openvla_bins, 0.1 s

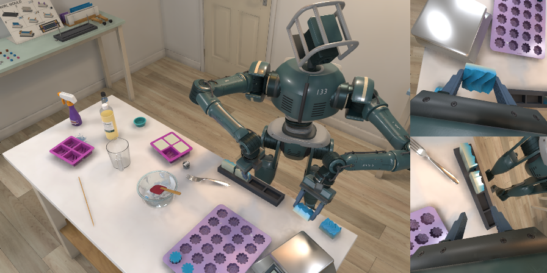R 181 136 1371, 12 54 83, 73 -62 29, 55. L 360 267 1251, -37 86 36, -68 -51 52, 64. Base. Camera 2053, -2 -76 -65

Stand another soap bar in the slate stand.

131 130 114 133 137 126 127 113 118 135 117 124 142 139 128 128 128
